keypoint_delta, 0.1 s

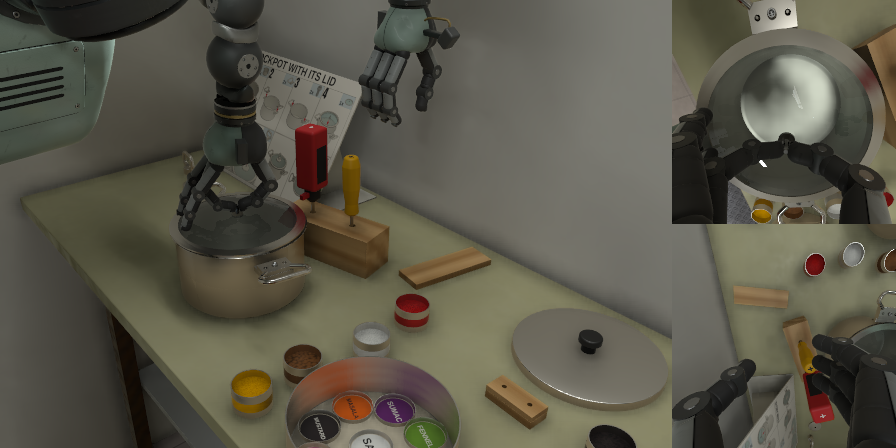R 103 300 935, 0 100 0, -77 0 -63, 58, tips 0 -39 145, 23 37 146, 0 37 146, -23 37 146. L -153 448 880, -7 100 2, 95 6 32, 2, tips 0 12 129, 23 -79 145, 0 -7 131, -23 -79 145. Base. Camera 588, 0 47 88, 100 0 0

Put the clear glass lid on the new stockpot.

R500500500t500500500i500500500m500500500r500500500 L500495500504500501496499498t500500500i500500500m500500499r500499499 B500500500
